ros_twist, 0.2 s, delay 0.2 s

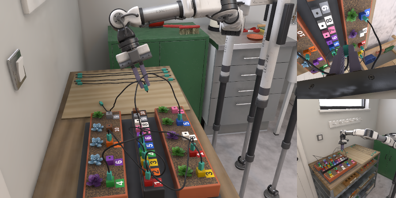R 788 276 213, -20 46 -86, -95 13 28, 11. Base. Camera 1076 1047 609, -32 -81 -48, -93 37 -1

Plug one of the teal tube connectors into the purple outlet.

twist: {linear: {x: 0.083, y: 0.111, z: -0.103}, angular: {x: 0.41, y: -0.40, z: 0.44}}
gripper: {position: 0.000}
cmd_vel: {linear: {x: 0.000, y: 0.000}, angular: {z: 0.00}}
